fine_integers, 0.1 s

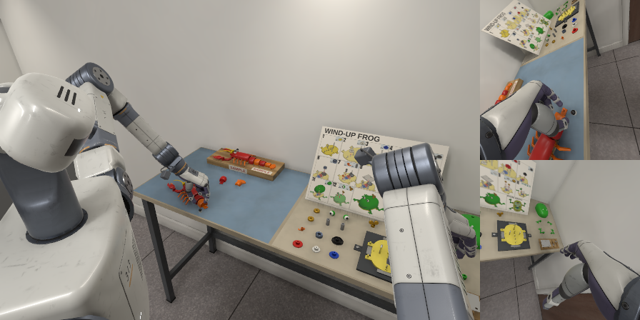R 633 -128 289, 0 0 -100, 100 0 0, 96, tips 15 -12 123, 21 106 124, 4 106 125, -13 107 122, -28 104 102. L 308 491 46, 0 0 -100, -96 29 0, 15, tips 15 -26 124, 15 -68 125, 6 -44 74, -9 -40 66, -21 -39 59. Base. Camera 228 -386 685, 24 85 -48, 96 -29 -3
63311,-12826,28867,22210,22213,-9,9600,1495,-1202,12307,2111,10564,12424,395,10632,12533,-1255,10667,12163,-2814,10435,10223,30785,49140,4643,18685,-25203,-1,1459,1452,-2625,12390,1503,-6756,12523,614,-4412,7397,-949,-3971,6624,-2129,-3922,5918,0,0,0

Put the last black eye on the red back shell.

63301,-12865,28869,22219,22217,5,9600,1492,-1200,12307,2112,10562,12425,393,10631,12533,-1256,10666,12164,-2815,10434,10224,30812,49001,4343,18552,-25288,1,1527,1464,-2600,12394,1482,-6791,12521,656,-4400,7339,-954,-3972,6638,-2155,-3977,5835,-7,-7,1
